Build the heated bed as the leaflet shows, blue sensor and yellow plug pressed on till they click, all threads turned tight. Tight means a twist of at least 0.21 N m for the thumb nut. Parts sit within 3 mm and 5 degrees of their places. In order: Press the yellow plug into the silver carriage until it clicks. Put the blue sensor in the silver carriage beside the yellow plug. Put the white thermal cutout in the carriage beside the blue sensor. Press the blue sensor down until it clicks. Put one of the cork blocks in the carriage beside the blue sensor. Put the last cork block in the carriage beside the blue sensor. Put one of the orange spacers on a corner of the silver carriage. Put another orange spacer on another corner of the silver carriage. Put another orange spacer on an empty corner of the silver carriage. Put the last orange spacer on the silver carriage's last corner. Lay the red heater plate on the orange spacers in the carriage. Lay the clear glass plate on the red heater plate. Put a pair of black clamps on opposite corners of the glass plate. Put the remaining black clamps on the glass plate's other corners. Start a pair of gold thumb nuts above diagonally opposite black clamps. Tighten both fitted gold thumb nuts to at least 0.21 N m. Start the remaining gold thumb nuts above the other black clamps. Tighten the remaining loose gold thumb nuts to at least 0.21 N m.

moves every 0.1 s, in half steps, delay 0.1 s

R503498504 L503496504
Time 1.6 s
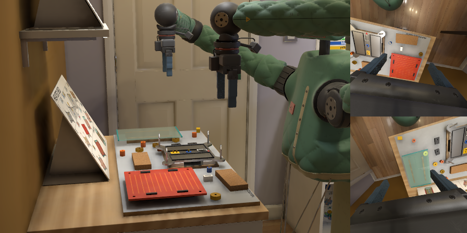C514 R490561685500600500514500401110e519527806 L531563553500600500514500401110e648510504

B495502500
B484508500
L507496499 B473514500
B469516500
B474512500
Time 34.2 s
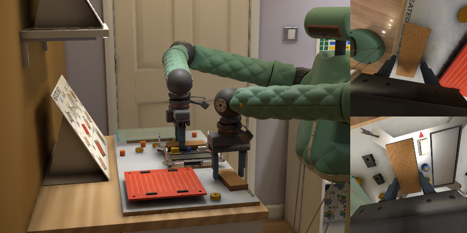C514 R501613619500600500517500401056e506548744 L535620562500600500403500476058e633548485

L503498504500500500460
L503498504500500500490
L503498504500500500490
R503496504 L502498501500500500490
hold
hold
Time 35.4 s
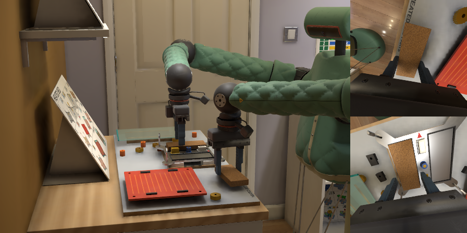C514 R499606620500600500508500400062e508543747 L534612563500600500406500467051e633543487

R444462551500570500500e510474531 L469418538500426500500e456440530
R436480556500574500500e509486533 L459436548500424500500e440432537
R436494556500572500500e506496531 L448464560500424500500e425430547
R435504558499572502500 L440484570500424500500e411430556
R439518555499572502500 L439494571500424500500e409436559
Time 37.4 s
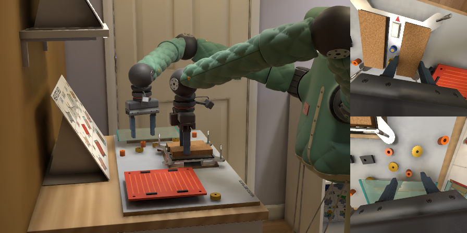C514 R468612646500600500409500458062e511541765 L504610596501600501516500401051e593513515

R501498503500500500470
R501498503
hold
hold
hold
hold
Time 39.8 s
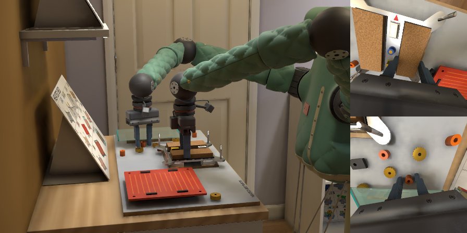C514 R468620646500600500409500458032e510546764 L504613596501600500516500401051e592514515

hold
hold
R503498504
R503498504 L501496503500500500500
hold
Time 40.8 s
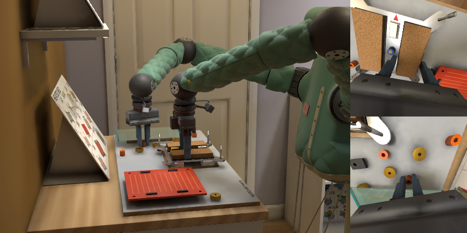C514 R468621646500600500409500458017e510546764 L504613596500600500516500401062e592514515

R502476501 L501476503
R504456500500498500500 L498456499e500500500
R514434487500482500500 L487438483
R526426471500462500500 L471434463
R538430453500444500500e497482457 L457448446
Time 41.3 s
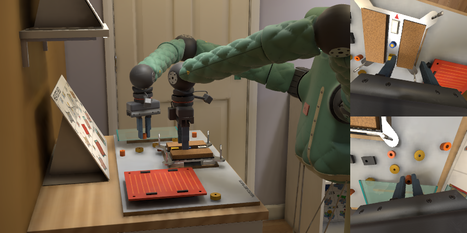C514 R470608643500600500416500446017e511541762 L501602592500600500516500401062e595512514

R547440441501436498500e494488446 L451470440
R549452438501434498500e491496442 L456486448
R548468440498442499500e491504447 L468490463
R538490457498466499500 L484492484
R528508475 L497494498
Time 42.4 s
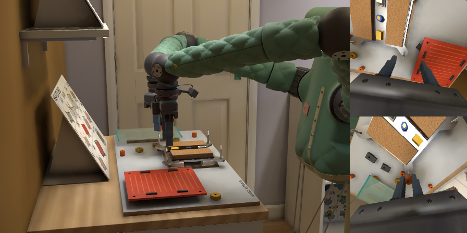C514 R483600626500600501454501411017e510538749 L491598580500600500516500401062e595514513

R503502502
R502504501
R502504501
R502506501
R501508503
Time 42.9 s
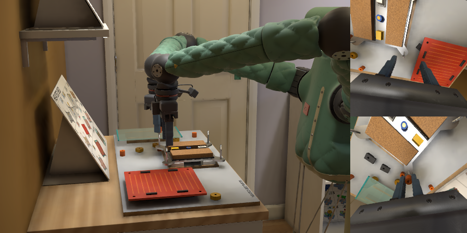C514 R483602625500600501454501411017e509539749 L491598580500600500516500401062e595514513

R501508503
R501508503
R503508502
R503510502
R501510503
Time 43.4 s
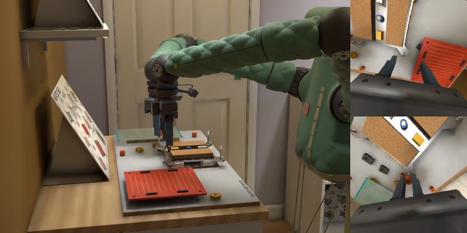C514 R483605626500600501454501411017e509541749 L491598580500600500516500401062e595514513

R501510503
R502508501
R503508502
R503508502
R501508503
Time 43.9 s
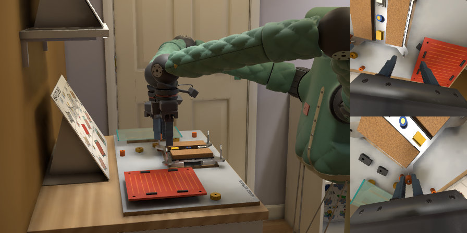C514 R483608626500600501453501411017e508542749 L491598580500600500516500401062e595514513

R501508503
R502508501
R503508502
R503508502
R501510503
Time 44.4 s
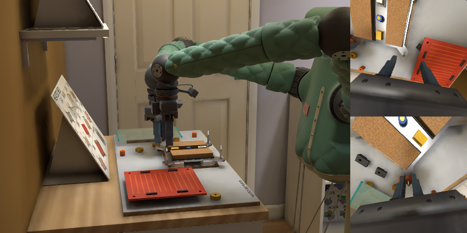C514 R483612626500600501453501411017e508544749 L491598580500600500516500401062e595514513

R501508503
R502508501
R502508501
hold
hold
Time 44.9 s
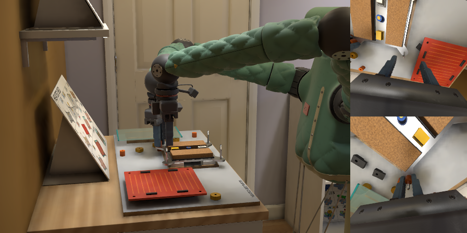C514 R483614626500600501454501411017e507545749 L491598580500600500516500401062e595514513

hold
R503498502497500501515 L502496501500500500470
hold
R501498503500500500500
hold
hold
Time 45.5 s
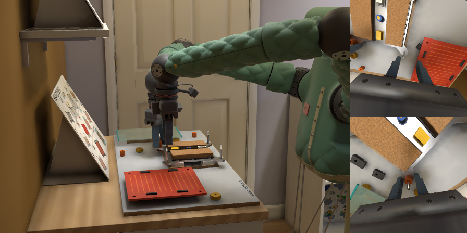C514 R483614626500600500453500411032e507546749 L491598580500600500516500401032e595514513

R503496502
hold
hold
R502486501
R502466501e501490489
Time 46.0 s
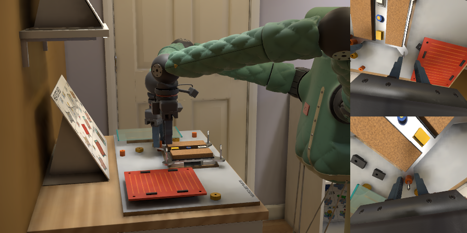C514 R483613626500600500453500411032e508545749 L491598580500600500516500401032e595514513

R501452503e505480491
R503446504e504484493
R513448519500494500500e504490509 L488500516
R529454546500482500500e508492539 L465504542
R543472575500472500500e510500568 L442510566
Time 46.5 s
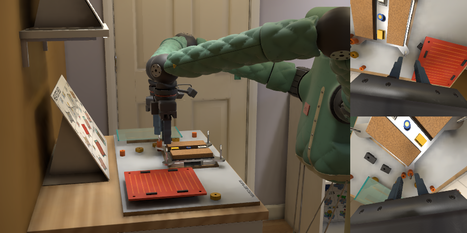C514 R485602628500600500457500410032e509540751 L489598582500600500516500401032e594514514

R553498590500466500500e510514579 L434514576
R559516595500462500500e513522587 L431520578
R562524594501462498500 L431524574
R557522587501466498500 L437524568e411544551
R551520577501470498500 L444520563e416586524
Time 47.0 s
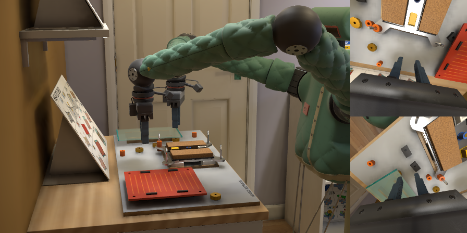C514 R500605653500600500490500400032e515542778 L469604603501600500516500401032e570515532

R546518569501472498500 L451520555e419618505
R543518566501472498500 L457518547e428626501
R543518566500474500500 L476508526501500503500e455584502
R540516559500476500500 Le477540503
R524504534 L503492502
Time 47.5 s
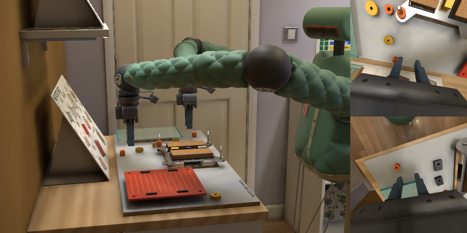C514 R511610670500600500515500401032e521547796 L460608612500600500516500401032e558536532

R510498510
hold
hold
hold
hold
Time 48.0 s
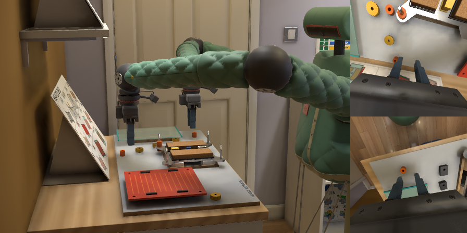C514 R512610672500600500516500401032e522547797 L460608613500600500516500401032e557536532

L504496500
hold
R502498501
hold
L503496499
L503496499500500500538
R509500512 L502498471e503488504
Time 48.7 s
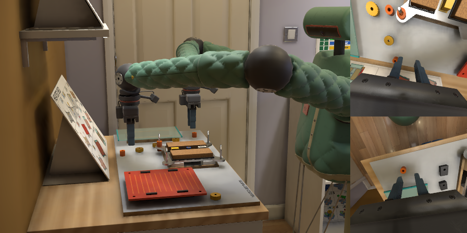C514 R512610672500600500516500401032e522547797 L460608612500600500516500401032e558536532

R519506527 L501500434e518484489
R519504527 L503496405e527502469
L502500391e530520459
L501500384e532502468
R501500498 L500502385e530494476
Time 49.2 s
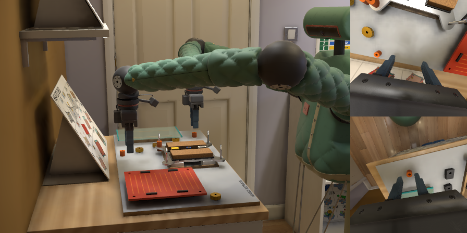C514 R515611676500600500516500401032e524548801 L460609591500600500516500401070e568533523

L501498388
L505502390
L502500386
L500500390e517500487
L500500390
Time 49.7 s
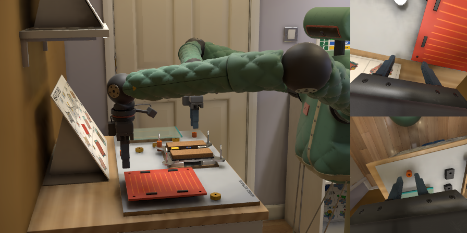C514 R515612676500600500516500401032e524548801 L460610561500600501516501401070e578533514

L503500396
L504502415
L500500438
L501498466
hold
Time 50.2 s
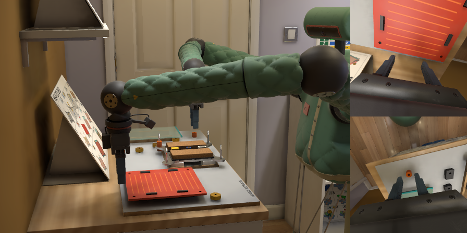C514 R515612676500600500516500401032e524549801 L460611538500600501516501401070e583535509

hold
hold
L502496501
hold
L501496503
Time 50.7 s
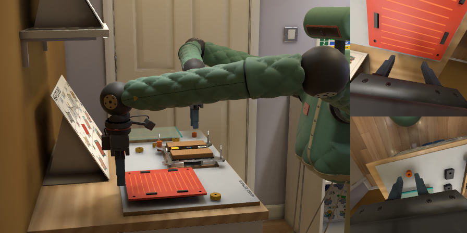C514 R515612676500600500516500401032e524548801 L460611537500600500516500401070e583535509

hold
L501496503
hold
hold
R502518501
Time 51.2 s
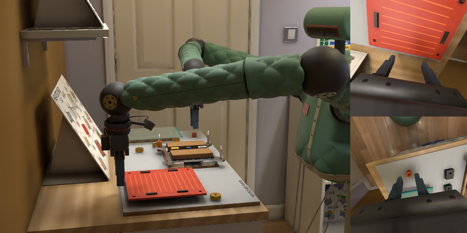C514 R515612676500600500516500401032e524548801 L460611538500600500516500401070e583535509

R502536501
R503542504
R501530503
R503518502
hold
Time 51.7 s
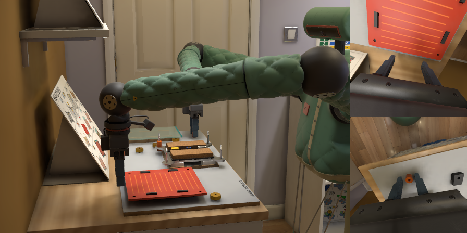C514 R515620676500600500516500401032e522553801 L460611538500600500516500401070e583535509

hold
hold
R501498503500498500468
hold
hold
hold
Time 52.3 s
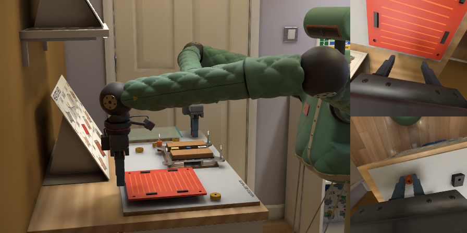C514 R515621676500600500517500401016e522554801 L460611538500600500516500401070e583535509

R502494501
R502480501e498492495
R503462495e499482490
R511452465e484476459
R520452428e468474427
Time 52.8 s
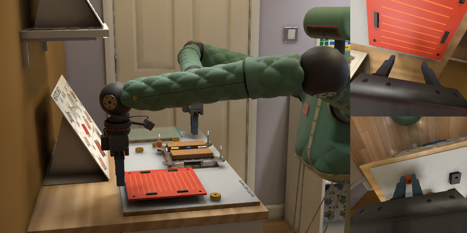C514 R515616675500600500517500401016e522549798 L460611538500600500516500401070e583535509

R523452407e462470405
R524452405e466470401
R524450408e472472404
R525450411e476474404
R524456413e479478403
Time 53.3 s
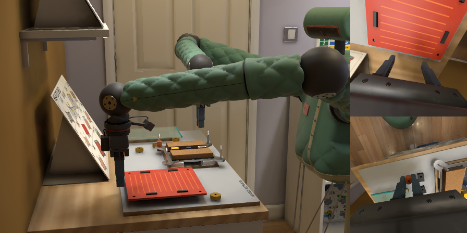C514 R521603650500600501517501401016e514539773 L460611537500600500516500401070e583535510

R522468416e481484407
R518490435
R512510459
R504512484
hold
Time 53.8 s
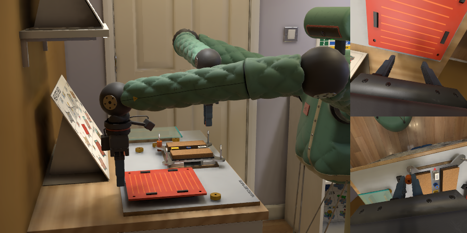C514 R525600633500600501517500401016e512536758 L460611537500600500516500401070e583535510

hold
hold
R503498499
R503500499
R502504501
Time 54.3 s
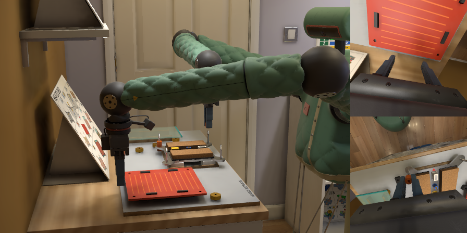C514 R525600633500600500517500401016e511537757 L460611537500600500516500401070e583535509

R503504504
R503504504
R503506502
R502508501
R502508501
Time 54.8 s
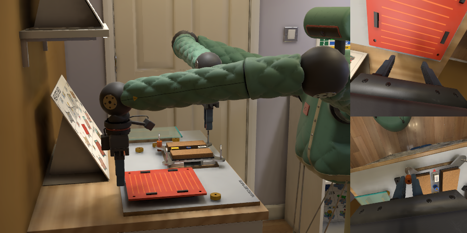C514 R525603633500600500517500401016e511538757 L460611538500600500516500401070e583535510

R501508503
R503510502
R503510502
R503508502
R503508504
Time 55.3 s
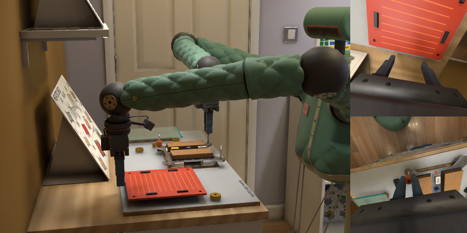C514 R525606633500600500517500401016e510540757 L460611538500600500516500401070e583535510

R503508504
R502510501
R502510501
R503510502
R503508502
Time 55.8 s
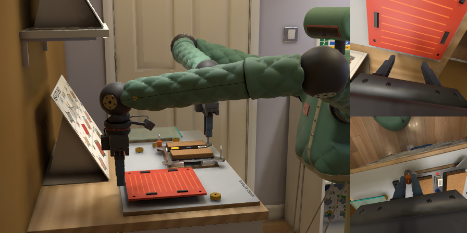C514 R525609633500600500517500401016e510541757 L460611538500600500516500401070e583535510

R503508502
R503510502
R503510502e496510495
R503510502
R503508502
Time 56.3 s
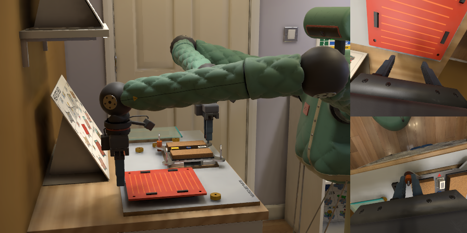C514 R525612633500600500517500401016e509542757 L460611538500600500516500401070e583535510

R503510502
R503508502
R503504502
hold
hold
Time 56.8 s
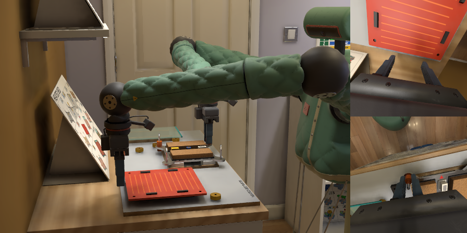C514 R525614633500600500517500401016e509543756 L460611538500600500516500401070e583535509

R503498502500502500516
hold
hold
R501496503
hold
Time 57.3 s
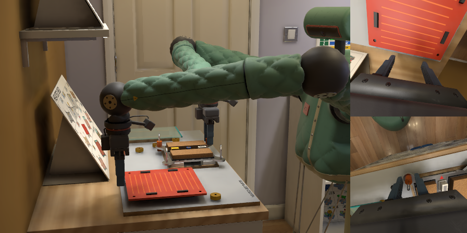C514 R525614633500600500516500401032e509543756 L460611537500600500516500401070e583535509

hold
R502494501
R502476501
R502458501
R503448504
R496446503e505482498
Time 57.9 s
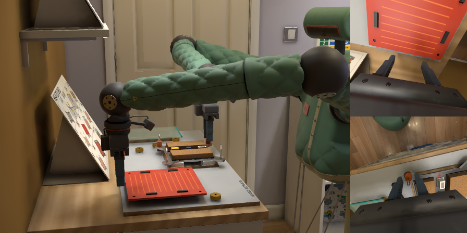C514 R525609632500600500516500401032e510540757 L460611538500600500516500401070e583535510

R470450497e503488495
R439458491e499500490
R416476487e493514487
R404492487e490520481
R401498488e488524480
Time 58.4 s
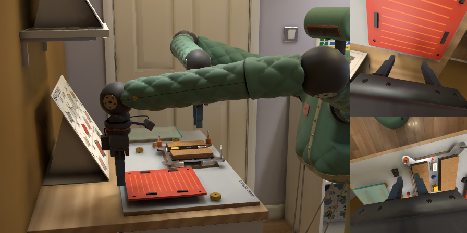C514 R511599630500600500516500401032e510539756 L460611537500600500516500401070e583535510

R401496488e488524473
R400496485e488524468
R403498484e488524464
R400502485e489524459
R402508486e488528456
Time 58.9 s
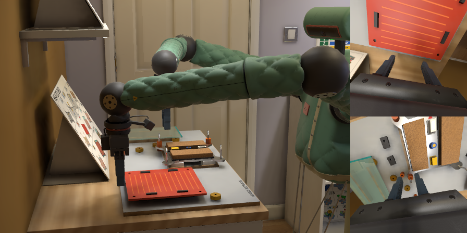C514 R484599626501600500516500401032e508543749 L460611537500600500516500401070e583535509

R407522486e486534451
R413536488e486540451
R419540489e486544451
R425538490e488544452
R442532493e491538456
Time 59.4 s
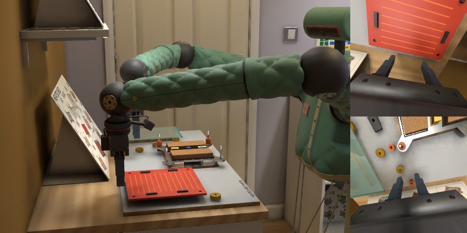C514 R459607622501600500516500401032e506550740 L460611538500600500516500401070e583535509

R462522495e495528465
R480510498
hold
R502498501
hold
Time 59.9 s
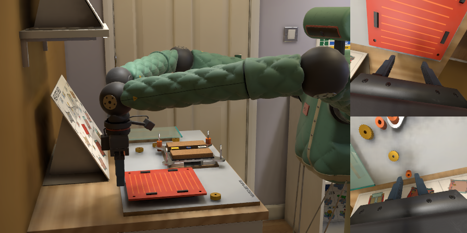C514 R452612621500600500516500401032e505552737 L460611538500600500516500401070e583535509

R502500501
R503516504
R503534504
R503540504
R502530501
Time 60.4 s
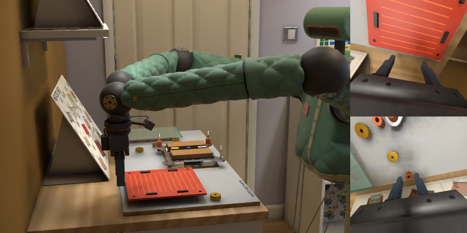C514 R452617621500600500516500401032e504556737 L460611538500600500516500401070e583535509

R502514501
hold
hold
hold
R501498503
hold
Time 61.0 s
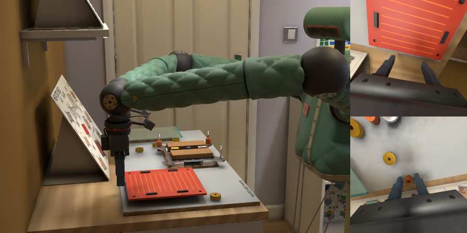C514 R452620621500600500516500401032e504557737 L460611538500600500516500401070e583535509

R501498503
hold
hold
R501496503500500500468
hold
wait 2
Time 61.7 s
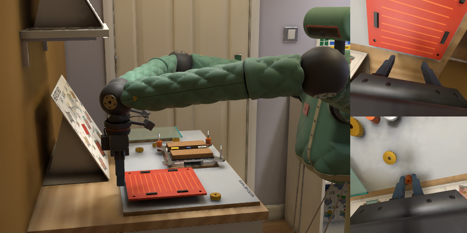C514 R452621621500600500516500401017e504557737 L460611538500600500516500401070e583535509

R503488502
R503470502
R516458488
R542456462
R566458441
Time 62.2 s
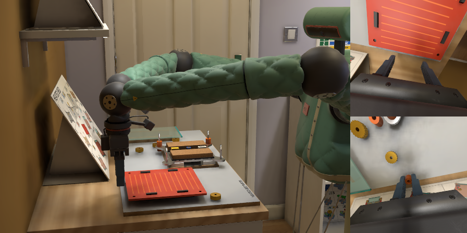C514 R454615619500600500516500401017e505554735 L460611538500600500516500401070e583535509

R571458435
R571460435498498499500e507482439
R571460435e508482438
R571458435
R570460436
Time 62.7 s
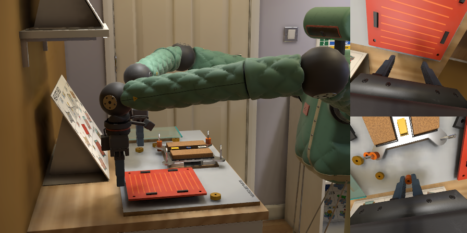C514 R472605601500600500517500401017e507546722 L460611538500600500516500401070e583534509

R570462436
R569468438
R558484450
R540504465
R521514484
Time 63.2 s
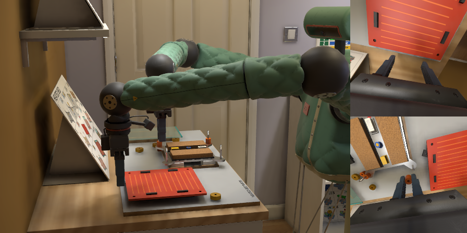C514 R488599586500600500517500401017e510543711 L460611537500600500516500401070e583534510

hold
hold
hold
hold
hold
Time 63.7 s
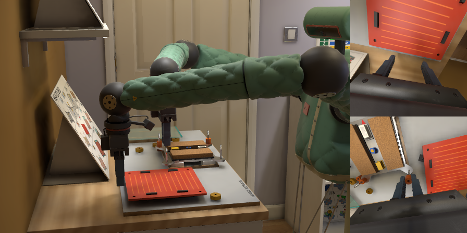C514 R490601584500600500517500401017e510544710 L460611538500600500516500401070e583534510

hold
R502496501
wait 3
R503498502
R503500502
R502504501
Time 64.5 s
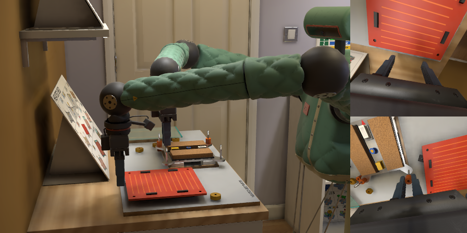C514 R490601584500600500517500401017e510544710 L460611538500600500516500401070e583534510

R501504503500502500500
R501504503
R501506503
R503508502
R503508502
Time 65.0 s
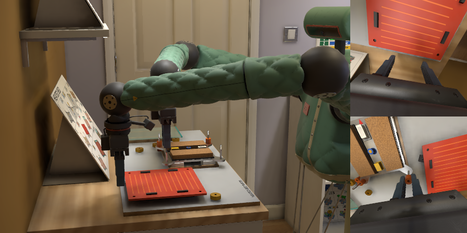C514 R490603584500600500516500401017e509545710 L460611538500600500516500401070e583534510

R503508502
R503514502
R503512502
R503508504
R503508504
